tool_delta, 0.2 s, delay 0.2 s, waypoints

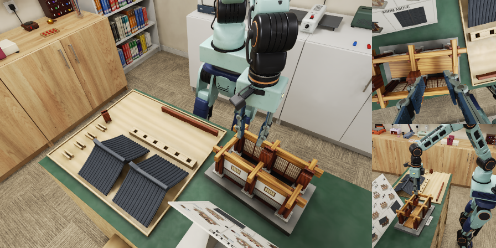R 148 471 403, 1 100 0, -83 0 55, 42. Base. Camera 691, -4 72 69, 100 6 0

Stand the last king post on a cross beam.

R508600502500500477500 B500500500
